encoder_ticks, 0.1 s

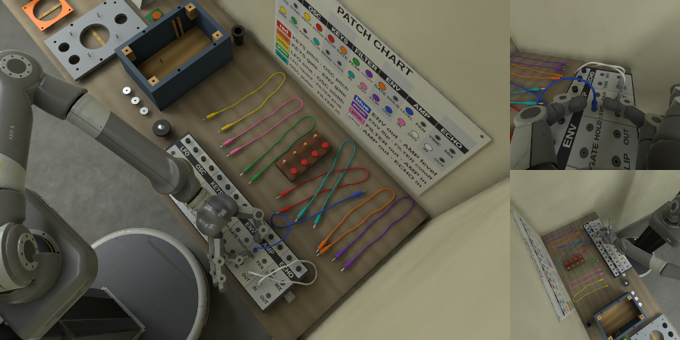R joints -54 91 -58 130 57 7 146, 417 -304 87, 5 -90 -44, -100 -5 -1, 24, tips 0 -25 158, 30 124 157, 0 23 160, -30 124 157. Torso joints 878. Base. Camera 311 -425 1184, 23 22 -95, 66 -75 -2
1435,3087,1386,3532,2692,2125,3710,24,0,-25,158,30,124,157,0,23,160,-30,124,157,878,0,0,2048

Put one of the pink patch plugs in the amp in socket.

1385,3077,1351,3554,2665,2179,3695,24,0,-25,158,30,124,157,0,23,160,-30,124,157,878,0,0,2048
